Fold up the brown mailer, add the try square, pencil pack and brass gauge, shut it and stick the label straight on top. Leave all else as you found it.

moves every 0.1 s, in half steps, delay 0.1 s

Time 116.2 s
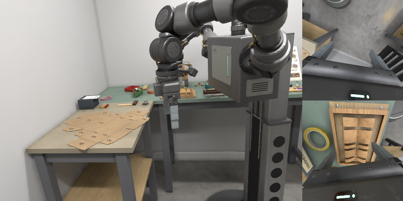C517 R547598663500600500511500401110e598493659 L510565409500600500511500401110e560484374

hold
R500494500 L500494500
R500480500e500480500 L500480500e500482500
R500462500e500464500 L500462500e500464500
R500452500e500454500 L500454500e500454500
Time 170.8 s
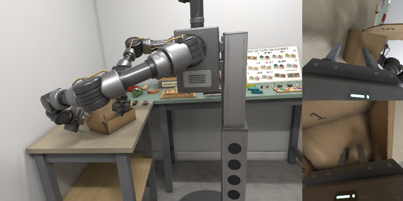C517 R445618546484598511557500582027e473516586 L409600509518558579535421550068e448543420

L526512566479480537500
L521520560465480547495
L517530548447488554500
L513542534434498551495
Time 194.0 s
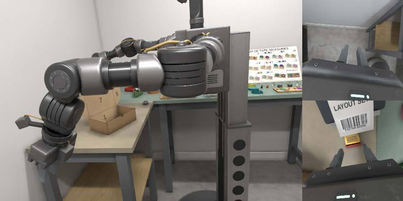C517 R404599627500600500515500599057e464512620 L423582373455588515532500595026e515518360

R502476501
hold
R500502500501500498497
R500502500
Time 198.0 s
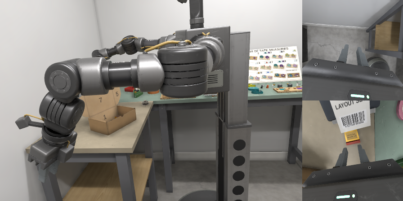C517 R405603627500600500516500599046e464516621 L423582373455588515532500595026e515518360

R500558500500500500527
R501556498
R500546500500500500494
R499534502
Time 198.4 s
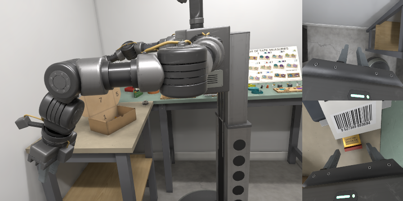C517 R405615627500600500516500599080e463525618 L423582373455588515532500595026e515518360

R500522500
R501510498499500502496
R500502500
hold
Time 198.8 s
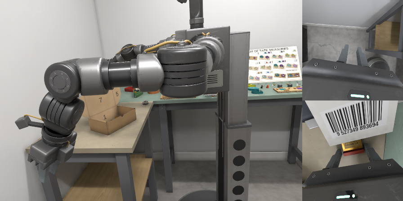C517 R405619627500600500516500599070e463527618 L423582373455588515532500595026e515518360

R500500500500500500494
hold
R500500500500500500494
hold
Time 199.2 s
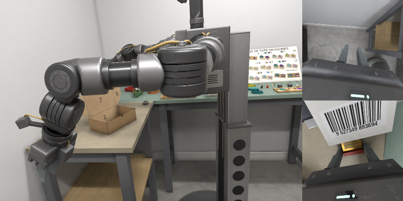C517 R405619627500600500516500599060e463527618 L423582373455588515532500595026e515518360

R500500500500500500494
hold
hold
hold
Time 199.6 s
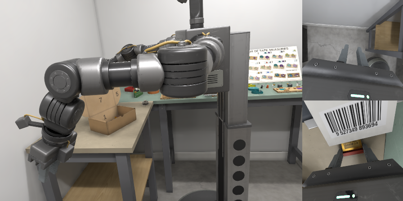C517 R405619627500600500516500599059e463527618 L423582373455588515532500595026e515518360

hold
hold
R502498501
R502496501
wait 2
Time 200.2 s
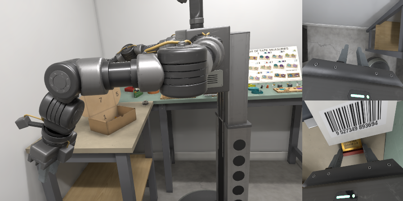C517 R405619627500600500516500599059e463526618 L423582373455588515532500595026e515518360

hold
R504484501
R508464501
R518434498
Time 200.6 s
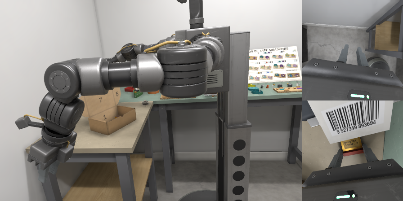C517 R406616627500600500516500599059e464524621 L423582373455588515532500595026e515518360

R525410496
R531398496
R534404495
R523440495
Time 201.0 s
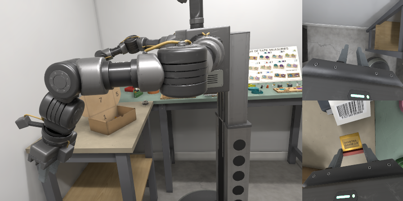C517 R412597626499600500516500599059e471509631 L423582373455588515532500595026e515518360

R509478499
R502500501
hold
hold
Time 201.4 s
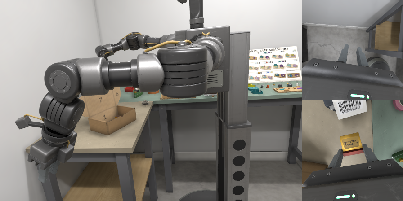C517 R413594626500600500516500599059e471508632 L423582373455588515532500595026e515518360

R500466487
R499434472e500452487
R495406458e502428477
R496398452e501418466
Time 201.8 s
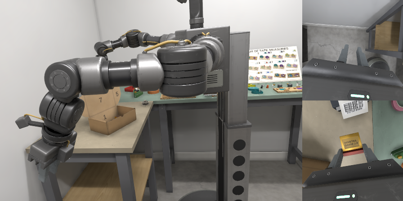C517 R412583621499600500516500599059e472499630 L423582373455588515532500595026e515518360

R497404454e500428464
R498422463e501442466
R498456480
R500482494
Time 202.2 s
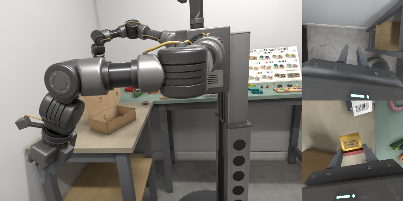C517 R412567613500600500516500599059e472487624 L423582372455588515532500595026e515518360

hold
R499500502
hold
B500500498
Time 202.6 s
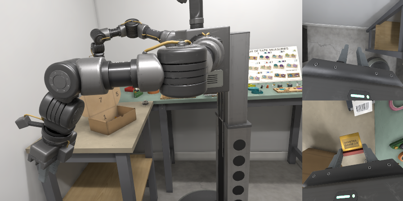C517 R412567614500600500516500599059e472487624 L423582373455588515532500595026e515518360

B500500492
B500500484
B500500475
R502502505 L499498504 B500500467
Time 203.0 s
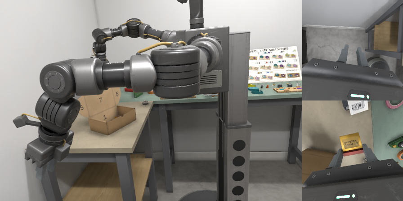C517 R416566620500600500521500598059e477487627 L417582379456588517536500593026e509518363

L499498504 B500500459
L499498504 B500500451
R501498503 B500500445
B500500440
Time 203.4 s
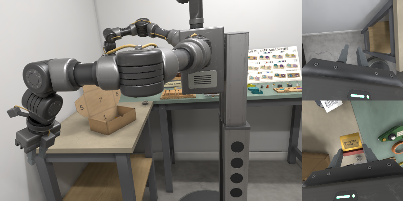C517 R433567641500600500534500594059e494487640 L399582402459588523549500587026e487518373

L499500502 B500500433
B500500428
B500500425
R502498501500502500500 B500500421
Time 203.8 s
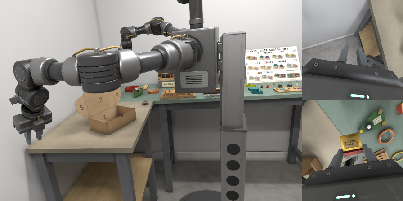C517 R463567667500600500554500584059e523487652 L379582441465588531566500575026e459518393

L502498501 B500500420
B500500418
R502500501 B500500418
B500500419
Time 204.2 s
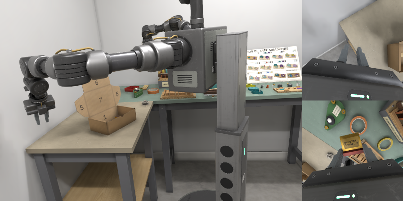C517 R504567688500600500573500568059e558487659 L367582489474588539583500556026e433518424

B500500419
B500500422
R501498498 B500500426
B500500429
